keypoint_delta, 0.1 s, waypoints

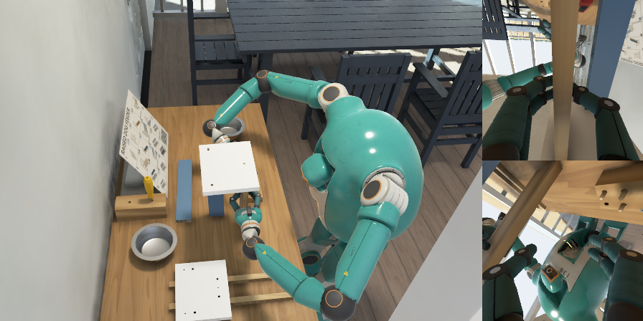R 64 1127 1126, 62 42 -66, 43 52 73, 80, tips 0 -49 145, 12 48 146, -12 48 147. L 48 1050 965, -12 -1 99, -99 0 -12, 11, tips 0 14 145, 12 -14 146, -12 -14 146. Base. Camera 1283, 2 68 73, 100 -4 0

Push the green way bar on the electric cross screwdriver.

R472506530426473474503440437t500500500i500500500m500499500 L500499500512500501490500498t500463476i500530484m500528486 B500500500
